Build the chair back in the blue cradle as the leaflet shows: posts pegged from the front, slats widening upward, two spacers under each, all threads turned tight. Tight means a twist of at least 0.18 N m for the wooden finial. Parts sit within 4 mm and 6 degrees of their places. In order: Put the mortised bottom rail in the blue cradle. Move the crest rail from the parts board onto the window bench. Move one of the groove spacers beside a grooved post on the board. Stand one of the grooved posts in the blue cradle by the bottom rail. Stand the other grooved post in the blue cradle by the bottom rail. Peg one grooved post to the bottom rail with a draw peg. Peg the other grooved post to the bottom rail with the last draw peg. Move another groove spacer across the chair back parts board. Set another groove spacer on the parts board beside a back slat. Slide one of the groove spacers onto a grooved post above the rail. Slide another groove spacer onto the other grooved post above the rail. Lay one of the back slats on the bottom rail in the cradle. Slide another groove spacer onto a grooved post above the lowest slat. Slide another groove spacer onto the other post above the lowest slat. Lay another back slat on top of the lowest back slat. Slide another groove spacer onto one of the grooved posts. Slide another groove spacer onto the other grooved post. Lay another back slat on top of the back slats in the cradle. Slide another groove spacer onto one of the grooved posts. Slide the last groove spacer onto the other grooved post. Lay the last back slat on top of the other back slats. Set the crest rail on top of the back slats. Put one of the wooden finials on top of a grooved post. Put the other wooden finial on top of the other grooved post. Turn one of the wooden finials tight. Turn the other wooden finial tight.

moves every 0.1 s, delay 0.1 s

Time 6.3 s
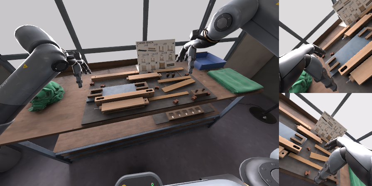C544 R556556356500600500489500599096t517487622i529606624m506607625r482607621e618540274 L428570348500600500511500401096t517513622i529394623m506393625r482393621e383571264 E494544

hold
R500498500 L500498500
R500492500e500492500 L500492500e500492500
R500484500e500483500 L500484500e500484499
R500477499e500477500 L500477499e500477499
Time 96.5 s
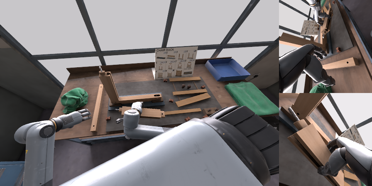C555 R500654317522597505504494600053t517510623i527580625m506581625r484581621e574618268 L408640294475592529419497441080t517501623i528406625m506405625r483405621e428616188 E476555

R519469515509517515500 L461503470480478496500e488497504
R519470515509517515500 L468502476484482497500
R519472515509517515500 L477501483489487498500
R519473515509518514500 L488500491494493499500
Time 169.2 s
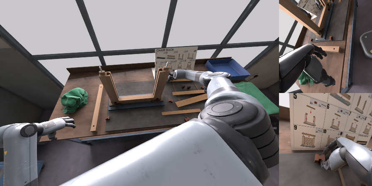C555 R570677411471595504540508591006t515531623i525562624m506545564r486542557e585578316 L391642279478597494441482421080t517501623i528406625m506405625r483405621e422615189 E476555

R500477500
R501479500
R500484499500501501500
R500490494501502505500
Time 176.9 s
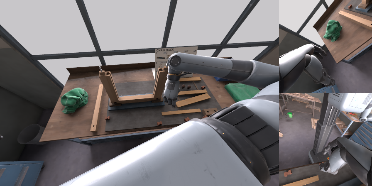C555 R551614315531594491450508414018t517522623i526570625m506544575r487540567e613549291 L336615256489597480513481403080t517501623i528406625m506405625r483405621e403605195 E476555

R539487528500519501500e510509478
R540503528501518502500e508516483
R538515527502516501500e505513489
R530519521502512500500e503508494
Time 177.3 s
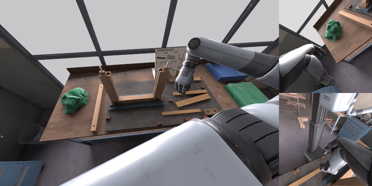C555 R566608326526595484429507430018t517522623i526570625m506544575r487540567e617549283 L336615256489597480513481403080t517501623i528406625m506405625r483405621e403605195 E476555

R520517514501508500500e502505497
R510510507501504500500e501501499
R503504502e501500499
hold
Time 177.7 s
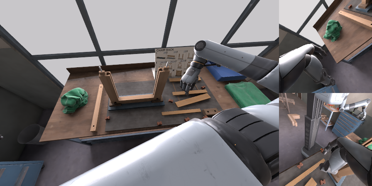C555 R575614332523596482420507440018t517522623i526570625m506544575r487540567e618551281 L336615255489597480513481403080t517501623i528406625m506405625r483405621e403605195 E476555

hold
L501500500
R500504501e500505500 L501504500e501505502
R500511500e500512500 L500511500e501512502
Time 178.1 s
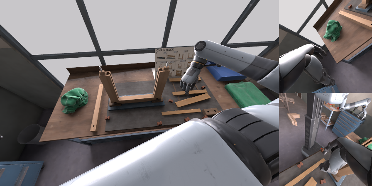C555 R575614332523596482420508440018t517522623i526570625m506544575r487540567e618551281 L336614256489597480513481403080t517501623i528406625m506405625r483405621e403605195 E476555

R500518500e500518500 L499518500e500518501
R500524500e500521500 L500524500e501521500
R500525500e500522501 L500525500e502522500
R500524500e500521500 L500524500e501521500
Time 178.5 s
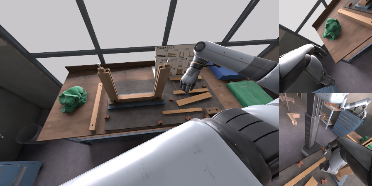C555 R575615333523596482420508440018t517522623i526570625m506544575r487540567e618552281 L336616256489597480513481403080t517501623i528406625m506405625r483405621e404606195 E476555

R500521500e500520500 L500521500e500520500
R500519500e500520500 L500520500e499520500
R500519500e500521500 L500520500e499521500
R500521500e500522500 L500521500e499521500
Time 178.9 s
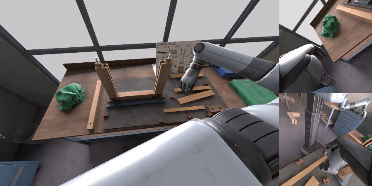C555 R575616333523596482420508440018t517522623i526570625m506544575r487540567e618552282 L336616256489597480513481403080t517501623i528406625m506405625r483405621e404606195 E476555

R500521500e500521500 L500520500e500521500
R500519500e500520499 L500518500e499520501
R500514500e500519499 L500513500e497519501
L500506499e498511501
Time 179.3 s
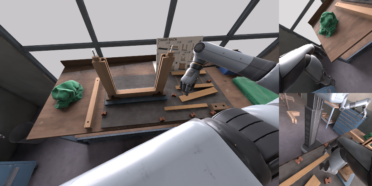C555 R575616333523596482420508440018t517522623i526570625m506544575r487540567e618552281 L336616256489597480513481403080t517501623i528406625m506405625r483405621e404606195 E476555

hold
L500500500
hold
hold
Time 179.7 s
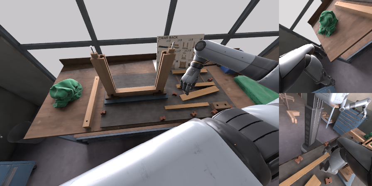C555 R575614333523596482420508440018t517522623i526570625m506544575r487540567e618551281 L336614256489597480513481403080t517501623i528406625m506405625r483405621e403606196 E476555

R504501503500505497500t500497500i500503500
R509501507501511494500t500494500i501507500
R514501511501519490500
R519501514501525487500
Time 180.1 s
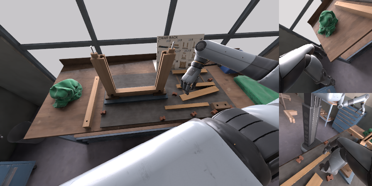C555 R577614334526595481416512446021t517520623i526573625m506544575r487540567e618551281 L336615256489597480513481403080t517501623i528406625m506405625r483405621e403606196 E476555

R522501516501528486500i500501500
R523501517501528486500e500492499
R523502517501529486500e499489502
R523501517501529486500
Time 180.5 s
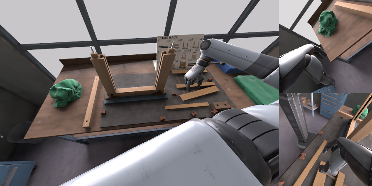C555 R586615340534589470406530482027t517517623i526577625m506544575r487540567e618549281 L336615256489597480513481403080t517501623i528406625m506405625r483405621e403606196 E476555

R523501517502530487500
R524501518502530488500
R525502517502530488500
R525502517502530488500e498491503
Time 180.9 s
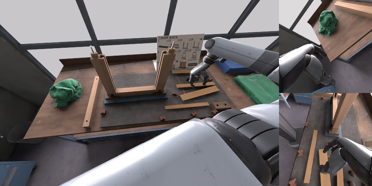C555 R596615347534583456415548524027t517517623i526577625m506544575r487540567e618545281 L336614256489597480513481403080t517501623i528406625m506405625r483405621e403606196 E476555

R525503517502530488500e497490505
R525502518503530489500e497491505
R525503518504530489500e497492505
R525503517504530489500e496491507
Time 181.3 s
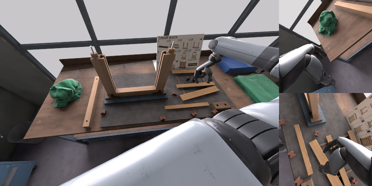C555 R606616354525579444444559558027t517517623i526577625m506544575r487540567e616541284 L336615256489597480513481403080t517501623i528406625m506405625r483405621e403606196 E476555

R526504517505530490500e496491506
R526505518506530490500
R527506518506530490500
R527506518507530490500
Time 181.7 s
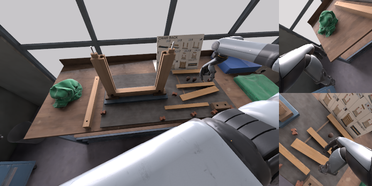C555 R617618362511580441485560579027t517516623i526577625m506544575r487540567e614538287 L336615256489597480513481403080t517501623i528406625m506405625r483405621e403606196 E476555

R527508518508530490500
R527509517508530490500
R527511517509529491500
R527513518510529491500
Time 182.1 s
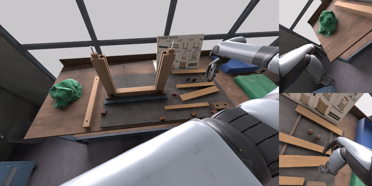C555 R628621370497585448530550581027t517516623i526577625m506544575r487540567e614541289 L336615256489597480513481403080t517501623i528406625m506405625r483405621e403606196 E476555

R527515518512529490500
R527516518513528490500
R528518518513527490500
R527521518514527490500
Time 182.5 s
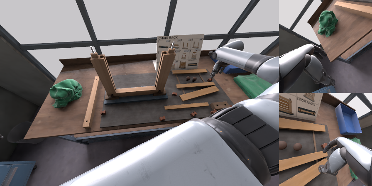C555 R640627378490594466568531566027t517516623i526577625m506544575r487540567e614550291 L336615256489597480513481403080t517501623i528406625m506405625r483405621e403606196 E476555

R526523518516526490500
R525523518516524490500
R521520515513518492500
R514515511510513494500
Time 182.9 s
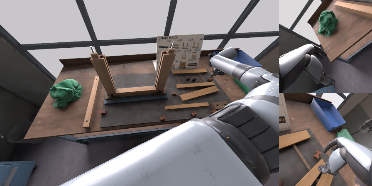C555 R652636387495599491592509539027t517516623i526576625m506544575r487540567e610563296 L336615256489597480513481403080t517501623i528406625m506405625r483405621e403606196 E476555

R506509506
R501504501502502498500
hold
hold
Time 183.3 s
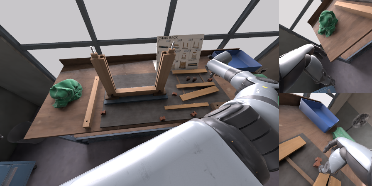C555 R656640390499600500596501527027t517516623i526576625m506544575r487540567e607569298 L336615255489597480513481403080t517501623i528406625m506405625r483405621e403606196 E476555

R499504500
R499509500500499500500
R499514500
R500516500500499500500
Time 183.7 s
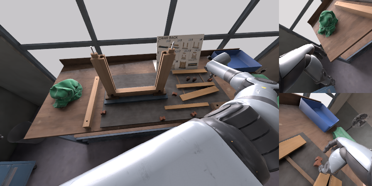C555 R656642390500600500596500528027t517516623i526577625m506544575r487540567e606570298 L336615256489597480513481403080t517501623i528406625m506405625r483405621e403606196 E476555

R500516500
R500513500
R499511500
R500507500
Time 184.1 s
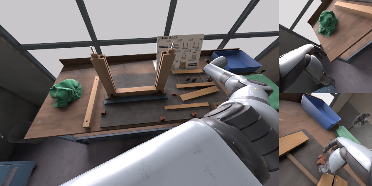C555 R656648390499600500596500529027t517516623i526576625m506544575r487540567e604574300 L336615256489597480513481403080t517501623i528406625m506405625r483405621e403606196 E476555

R500504500
hold
hold
hold
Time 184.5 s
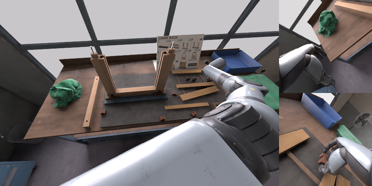C555 R656651390500600500596500529027t517516623i526577625m506544575r487540567e603575301 L336615256489597480513481403080t517501623i528406625m506405625r483405621e403606196 E476555

Rt500505500i500495500
hold
hold
Rt500504500i500496500
Ri500496500
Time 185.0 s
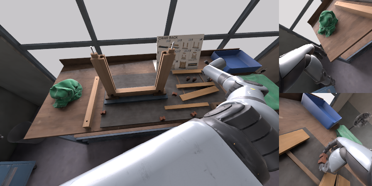C555 R656650390500600500596500529020t517521623i526572625m506544575r487540567e603575301 L336615256489597480513481403080t517501623i528406625m506405625r483405621e403606196 E476555

Rt500503500i500496500
Rt500503500i500495500
Ri500496499
Rt501511498i499490497m500500497r500500497
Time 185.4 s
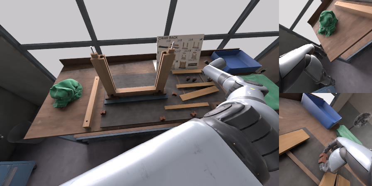C555 R656650390500600500596500529017t517523624i525569625m506544575r487540567e603575301 L336615256489597480513481403080t517501623i528406625m506405625r483405621e403606196 E476555

Rt502518495i499483494
Rt502519495m500500497r500500497
Rt503520495i499482495m500500497r500500497
Rm500500497r500500497
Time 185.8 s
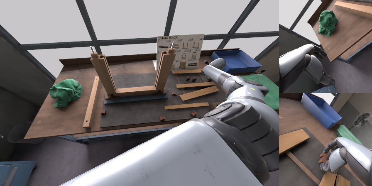C555 R656650390500600500596500529014t515525623i525567624m506544572r487540564e603575301 L336615256489597480513481403080t517501623i528406625m506405625r483405621e403606196 E476555

Rm500500497r500500497
Ri498481494m500500497r500500497
R500497500
R500491500t505519495m500500497r500501497
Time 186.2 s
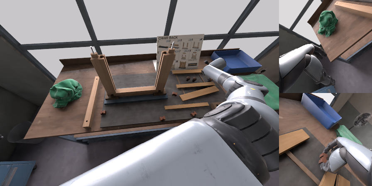C555 R656650390500600500596500529014t515525623i525567625m506544568r487540560e603575301 L336615256489597480513481403080t517501623i528406625m506405625r483405621e403606196 E476555

R500484500
R500479499
R500478499m500501498r500501499
R500482500
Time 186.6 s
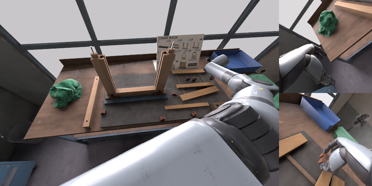C555 R656643390500600501596500529014t516525623i525567625m506544565r487541557e606571299 L336615256489597480513481403080t517501623i528406625m506405625r483405621e403606196 E476555

R500484500e506487498
R501483500
R501477500
R500469499
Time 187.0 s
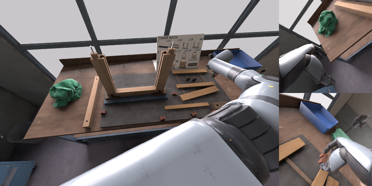C555 R656636390500600500596500529015t516525623i525567625m506545564r487542557e608566297 L336615255489597480513481403080t517501623i528406625m506405625r483405621e403606196 E476555

R500462500
R500460500
R500465500
R500473500
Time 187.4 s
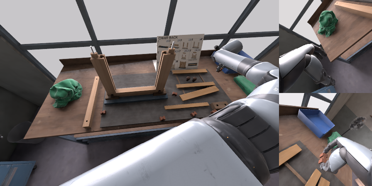C555 R656620390500600501596500529015t516525623i525567625m506545564r487542557e611557295 L336615256489597480513481403080t517501623i528406625m506405625r483405621e403606196 E476555

R500484500
R500493500
hold
hold
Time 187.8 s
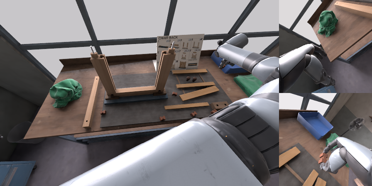C555 R656614390500600500596500529015t516525623i525567625m506545564r487542557e612552294 L336615256489597480513481403080t517501623i528406625m506405625r483405621e403606196 E476555

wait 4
Rt505519495r500501500
hold
R500500499
hold
B500500496
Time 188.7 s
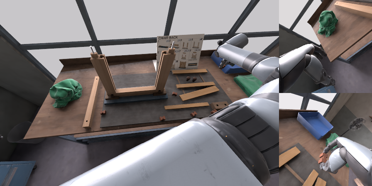C555 R656614390500600500596500529015t516525623i525567625m506545564r486543557e612552294 L336615256489597480513481403080t517501623i528406625m506405625r483405621e403606196 E476555

B500500483
R501500500 B500500464
R503501499 L501499501 B500500446
L502499502 B500500436
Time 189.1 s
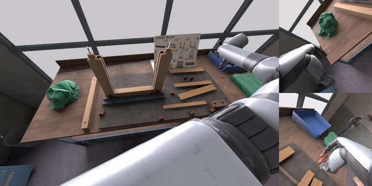C555 R656614390500600500596500529015t516525623i525567625m506545564r486543557e613552294 L336615256489597480513481403080t517501623i528406625m506405625r483405621e404606196 E476555

R503501499 B500500434
B500500438
R499498499 B500500446
R498498500 B499500460
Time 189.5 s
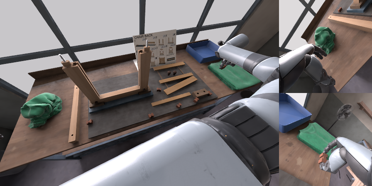C555 R657614389500600500596500529015t516525623i525567625m506545564r486543557e612552293 L336614256489597480513481403080t517501623i528406625m506405625r483405621e403606196 E476555

B499500478
R498500501 L499500499
R497499501 L499500498
hold
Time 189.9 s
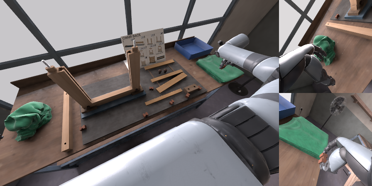C555 R656614390500600500596500529015t516525623i525567625m506545564r486543557e612552294 L336614256489597480513481403080t517501623i528406625m506405625r483405621e403606196 E476555

hold
hold
R501501500
hold
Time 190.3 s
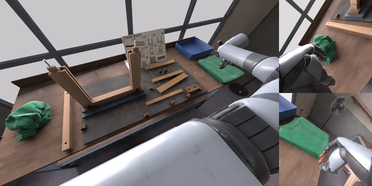C555 R656614390500600500596500529015t516525623i525567625m506545564r486543557e612552294 L336615256489597480513481403080t517501623i528406625m506405625r483405621e403606196 E476555

hold
hold
hold
Re500507498
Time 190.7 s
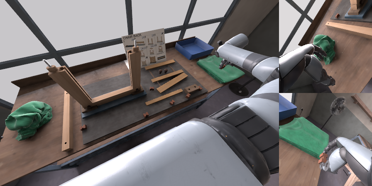C555 R656614390500600500596500529015t516525623i525567625m506545564r486543557e612552294 L336615256489597480513481403080t517501623i528406625m506405625r483405621e403606196 E476555

Re500513498
R498500499499499500500e500513497
R491494497497496501500e502504495
R483488494495492502500
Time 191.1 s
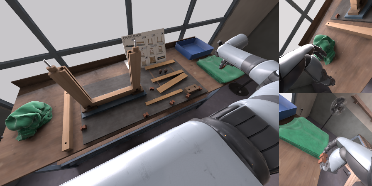C555 R656614390500600500596500529015t516525623i525567625m506545564r486543557e612556293 L336615256489597480513481403080t517501623i528406625m506405625r483405621e403606196 E476555

R476480492493488503500
R470476489491485504500
R466476489490483505500
R464478488489482505500
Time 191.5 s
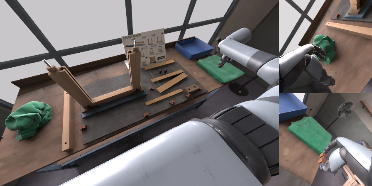C555 R646607386497599490589507544015t516525623i525567625m506545564r486543557e615550289 L336615256489597480513481403080t517501623i528406625m506405625r483405621e403606196 E476555

R461479488489481506500 L500500499
R458479487489479506500
R455480485489476507500 L500500500
R453481484490475507500 L500500501
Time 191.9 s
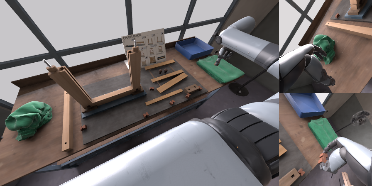C555 R630597380496596474573521566015t516525623i525567625m506545564r486543557e616546285 L336615255489597480513481403080t517501623i528406625m506405625r483405621e403606195 E476555

R451484483490474507500
R449487483490474508500
R448490483491473508500
R448492482492472508500e499500502
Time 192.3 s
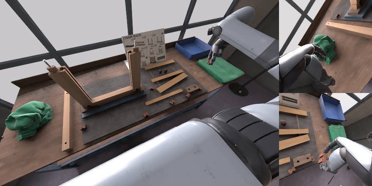C555 R609590372500591460541537583015t516525623i525567625m506545564r486543557e617548283 L336615256489597480513481403080t517501623i528406625m506405625r483405621e403606196 E476555

R448495481493472508500e500499500
R447499481494472509500
R447501482495472509500
R448505481496473509500
